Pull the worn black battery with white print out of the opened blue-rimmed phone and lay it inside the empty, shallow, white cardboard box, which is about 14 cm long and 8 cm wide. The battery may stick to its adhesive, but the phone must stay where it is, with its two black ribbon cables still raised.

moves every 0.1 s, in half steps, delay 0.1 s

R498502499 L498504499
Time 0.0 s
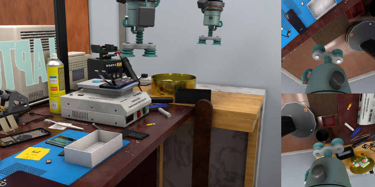C513 R555520502494600497406496533040e617439536 L497519406495600502596504527040e569430409

R489504504499504502500 L497504508503498502500
R476506512497510508500 L496508522510496507500
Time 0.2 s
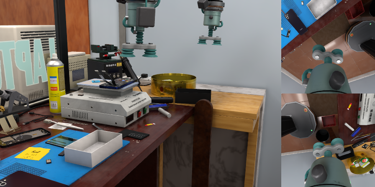C513 R555520502494600497406496534040e617439536 L497519406495600502596505527040e569430409

R461510521495518514500 L492510540516494512500
R450514529492522517500 L490514553521494516500
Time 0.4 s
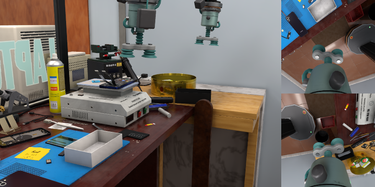C513 R552521503491599495408493538040e616440538 L497519409491599506595507529040e570430408

R440514535491526518500 L488514564525492520500
R435516538490528520500 L488516571527490521500
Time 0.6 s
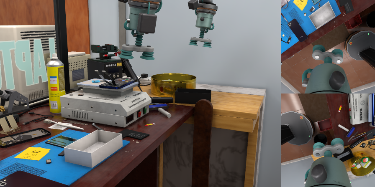C513 R547522507484599493412489546040e616442541 L496521415485598514594510532040e570429407

R435516538490530523500 L486518577530490520500
R434516540489530524500 L485520585530490520500
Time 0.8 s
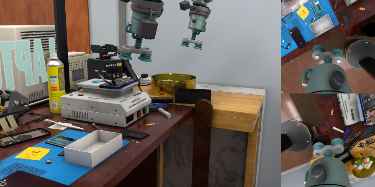C513 R540524511476597492418485556040e614445544 L495522423476595522592514537040e571429406

R434516540490530523500 L485522592531488519500e500504530
R434516540490530523500 L483522598529488518500
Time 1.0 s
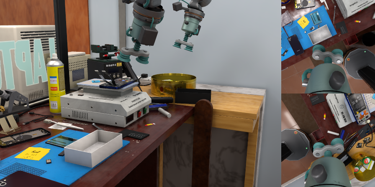C513 R533525515467594491427481565040e613448547 L493524432469590531589517542040e570429405

R434516540490530523500 L483524601526488512500
R434516540490530523500 L482524602522488507500
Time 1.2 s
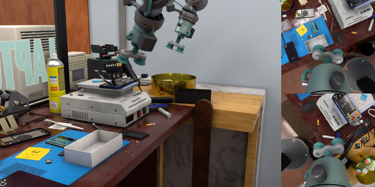C513 R527527520459591492436478574040e611451550 L492526443462584539586517548040e568430408

R434516537490530523500 L482524602518488503500
R434516537490530523500 L482524602512490497500
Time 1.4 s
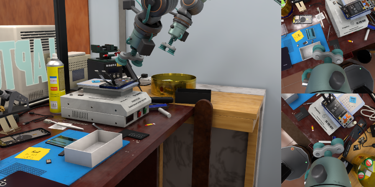C513 R520529524452587493446476581040e610454552 L490528454459580543584515553040e565433412

R435516538490530523500 L483524601506488492500
R436516537489530524500 L485524602501488488500e490532565
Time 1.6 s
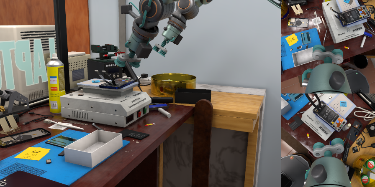C513 R513530528444583496457476587040e607458554 L488530465458580544582511556040e563436417

R443516532489530524500 L484524603497488485500e476538547
R451514528490530523500 L484522603492488481500e462546536
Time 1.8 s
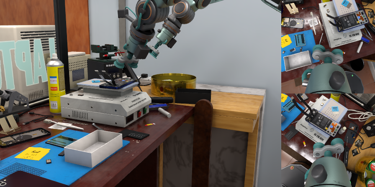C513 R507532532437578499469476592040e605462555 L486533476460582542580508560040e561439423

R453516522491528521500 L482520599487488477500e455556541
R450520522491526521500 L482520599484488475500e455572556
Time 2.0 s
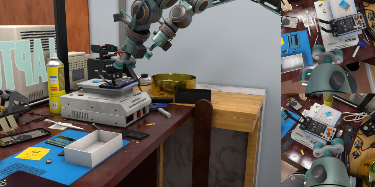C513 R502533535432573504481478596040e603465556 L485535487465586537577504563040e556444425

R442530526493524520500 L482522595482484474500e459588569
R434540527493520515500 L483522591484482475500e471602584
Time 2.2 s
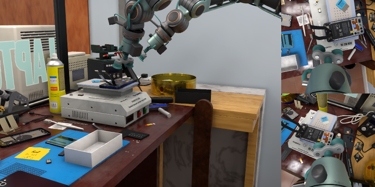C513 R496535538427568508492480598040e601469556 L483537498472591530574501567040e550451430

R437542522494514511500 L487524583489482481500e484606589
R452538513495512509500 L487528576497484490500e496606590
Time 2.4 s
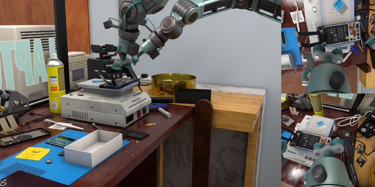C513 R489540541424564512500482598040e596474554 L481539507479595523570498572040e546461437

R471524505500508507500 L491528564502486497500e507594576
R488512499500504503500 L493528548504488501500e514574561
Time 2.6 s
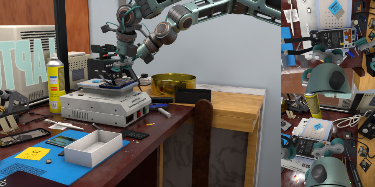C513 R485543542423562514504484599040e593479553 L480542515481596521565497576040e544472444

L496520528505492504500e513552543
L498510509503496502500e510528526
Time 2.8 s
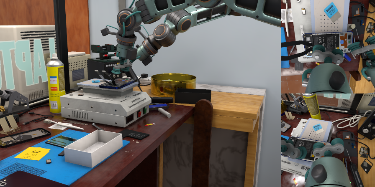C513 R484544542423562514505484599040e592480552 L479545520480596521562496578040e544480449

hold
hold
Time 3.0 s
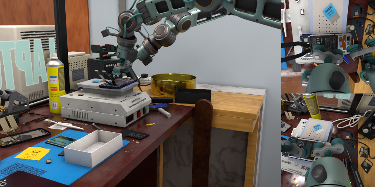C513 R484544542423562514505484599040e592480552 L479545521479595522561495579040e544482451

hold
hold
L499502494
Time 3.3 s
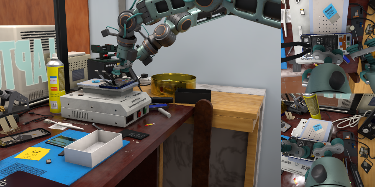C513 R484544542423562514505484599040e592480552 L479545521479595522561495579040e544482451

R497502498 L498504493
hold
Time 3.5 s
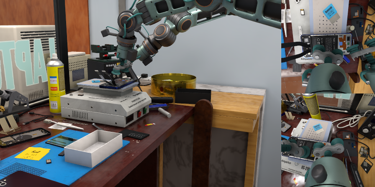C513 R484544542423562514505484599040e592480552 L479545521479595522561495579040e544482451

hold
L501502496
hold
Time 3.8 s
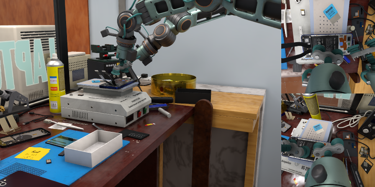C513 R484544542423562514505484599040e591480552 L479545520479595522561495579040e544482451

R497508498 L499506494
R488528499 L496526492498498499500
R480546500500500503500 L495542491495498496500
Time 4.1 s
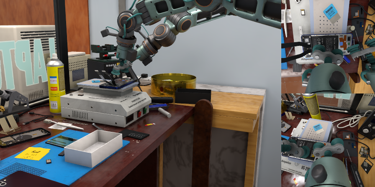C513 R484544542423562514505484599040e591481552 L479546520479595522561495579040e544482450

R482544501 L496546495e505550526
R490532500500500500500 L497536498
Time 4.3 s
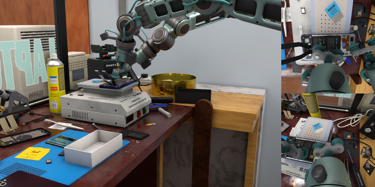C513 R482549542422561514505484599040e590484551 L478550520480596521561496579040e544486451

R497522498 L496524499
R500518497 L494516501
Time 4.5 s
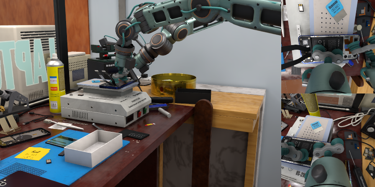C513 R481552543422561514505484599040e589486551 L478553520480596520561496579040e543489452

R498512499 L496514502
L499516502
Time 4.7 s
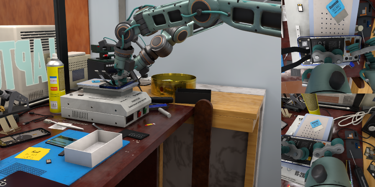C513 R481554542422561514505484599040e588488550 L477555520480596520561496579040e543492454

hold
L501508496
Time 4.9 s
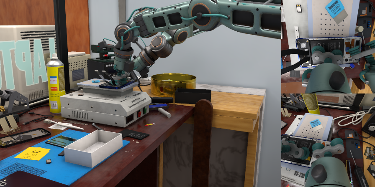C513 R481554543422561514505484599040e588488551 L477556521480596520561496579040e544494454

L501506496501500498460
hold
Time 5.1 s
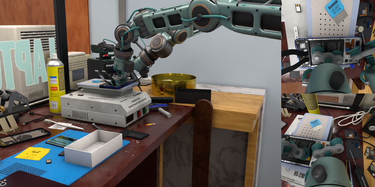C513 R481554543422561514505484599040e588488551 L477556521480596520561496579040e544495455

hold
hold
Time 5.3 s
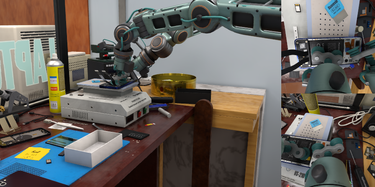C513 R481554543422561514505484599040e588488551 L477556521481596520561495579040e544495455

hold
hold
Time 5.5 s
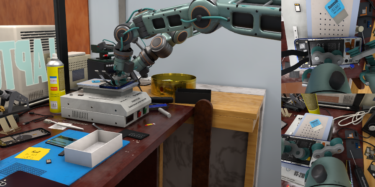C513 R481554543422561514505484599040e588488551 L477556521481596520561495579000e544496455

hold
hold
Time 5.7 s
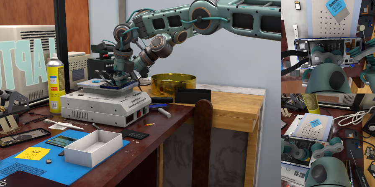C513 R481554542422561514505484599040e588488550 L477556521483597519561495579000e544497455

hold
hold
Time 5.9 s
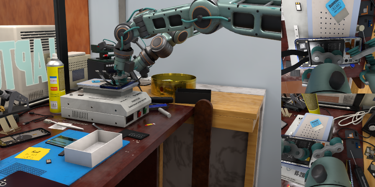C513 R482554542422561514505484599040e588488551 L477556521481596519561496579000e544496455

hold
hold
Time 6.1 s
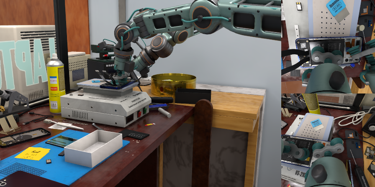C513 R482554542422561515505483598040e588488551 L477556520481596520561496579000e544496455

L496504505
L494500505
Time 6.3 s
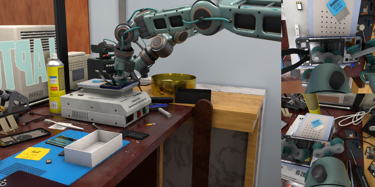C513 R482554542422561515505483598040e588489551 L478556520481596520561496579000e545497456

L491496508
L491494511
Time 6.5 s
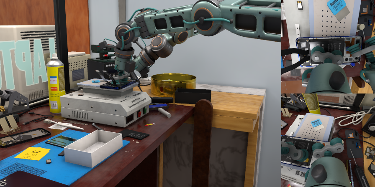C513 R482554542422561515505484598040e589489552 L478555519481596520561495579000e545498456

L490494510
L488492506
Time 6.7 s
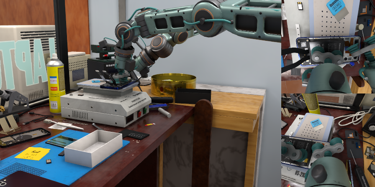C513 R482554542422561514505484599040e589489552 L478554520481596520561496579000e545498457

hold
R495504496 L489500504
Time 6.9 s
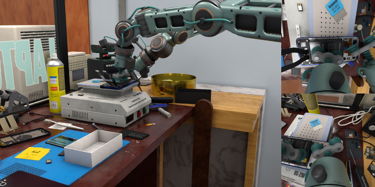C513 R482554543422561514506484599040e589489552 L478553520481596520561496579000e545498457

L491502505503500502500
hold
